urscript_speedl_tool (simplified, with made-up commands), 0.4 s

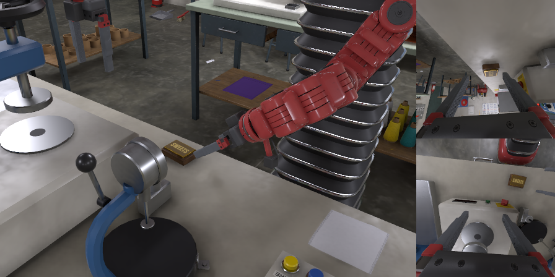R -248 317 797, 0 100 0, 82 0 -58, 80. L 14 503 743, -57 66 50, -66 0 -75, 80. Camera 1367, 1 55 84, 100 -1 0

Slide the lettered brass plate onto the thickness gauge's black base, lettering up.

right: speedl(in_tool([0.000, 0.000, 0.000, 0.00, 0.00, 0.00]), a=5)
right: rq_move(0)
left: speedl(in_tool([-0.009, 0.023, 0.041, 0.00, 0.00, 0.00]), a=5)
left: rq_move(1)
